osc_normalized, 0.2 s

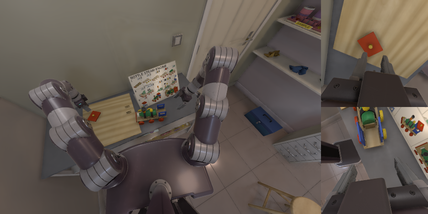R 426 -222 169, 2 49 -87, 100 -3 1, 94. L 518 444 151, -1 -1 -100, -89 -46 1, 36. Base. Camera 11 -12 838, 51 -10 -85, -19 -98 0

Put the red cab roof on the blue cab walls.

[0.000, 0.000, 0.000, 0.000, 0.000, 0.000, -1.00, 0.014, 0.084, -0.261, -0.001, 0.010, 0.045, 0.23, 0.000, 0.000, 0.000]
